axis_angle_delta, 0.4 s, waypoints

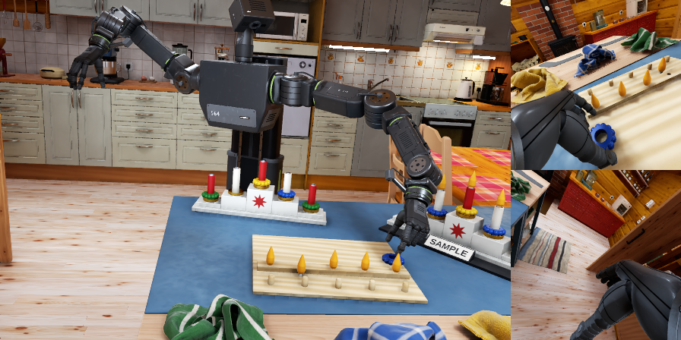R 494 -281 337, 0 0 -100, 100 0 0, 81, tips 13 -10 103, 18 89 104, 3 90 105, -11 90 102, -24 88 86. L 483 638 52, 18 -37 -91, -90 -44 0, 42, tips 12 -2 105, 12 -77 106, 5 -36 62, -8 -34 55, -18 -32 50. Base. Camera 1519 724 480, -88 -39 -26, -42 91 7

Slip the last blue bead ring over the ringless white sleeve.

right position: 0.0 0.0 0.0; rotation: 0.85 -0.52 -0.02 0.1
left position: 0.3 0.6 -3.4; rotation: 0.47 -0.15 0.87 1.0; thumb: 0.0 0.0 0.0; index: 0.0 0.0 0.0; middle: 0.0 0.0 0.0; ring: 0.0 0.0 -0.1; little: 0.0 0.0 0.0
